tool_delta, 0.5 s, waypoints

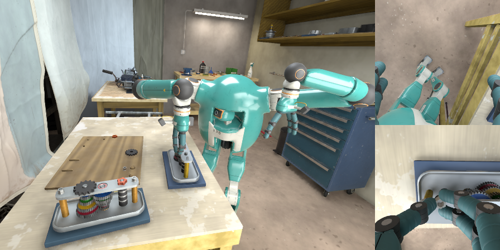R -5 363 671, 0 100 -1, -26 1 97, 1, tips 0 -9 145, 12 10 146, -12 8 146. L 395 285 727, 1 100 0, -90 0 -43, 126, tips 0 75 145, 12 -74 147, -12 -74 147. Base. Camera 503, 3 36 93, 100 -7 0

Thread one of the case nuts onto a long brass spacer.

R472477495500500485499t500508497i500494498m500495498 L500500500
